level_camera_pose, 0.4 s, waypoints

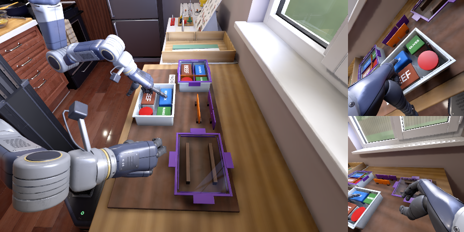R -81 367 257, 2 71 71, 100 0 -4, 20, tips 15 29 125, 23 64 125, 6 64 125, -10 40 66, -22 39 60. L -151 458 574, -21 97 14, -98 -21 -1, 96, tips 11 18 120, 18 -145 94, 6 -43 74, -10 -40 66, -22 -39 60. Base. Camera 513, -2 71 70, 100 3 0
R480592314502571571600500496020t500500500i500500500m500500500r500500500l500500500 L462614394479597514402479499096t500500500i500500500m500500500r500500500l500500500 B500500500

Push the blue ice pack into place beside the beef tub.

R480592314503571571600500496020t500500499 L464605396476596514403476501062t504494503i497560534r500500499l500501499
